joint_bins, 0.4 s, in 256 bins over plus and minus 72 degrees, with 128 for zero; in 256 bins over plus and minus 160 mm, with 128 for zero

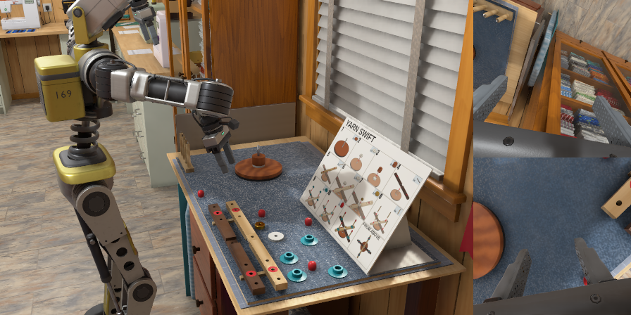R joints 85 49 -111 125 -126 79 127, 386 -211 112, 28 -18 -94, -68 -73 -6, 57. L joints 144 80 -102 121 -70 109 -136, 324 340 437, 26 0 -97, 0 100 0, 110. Torso joints 470. Base. Camera -227 -1614 778, 38 84 -39, 90 -43 -2

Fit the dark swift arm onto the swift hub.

125 161 126 143 126 127 139 125 128 128 128 128 128 128 128 255 129 128 128 128
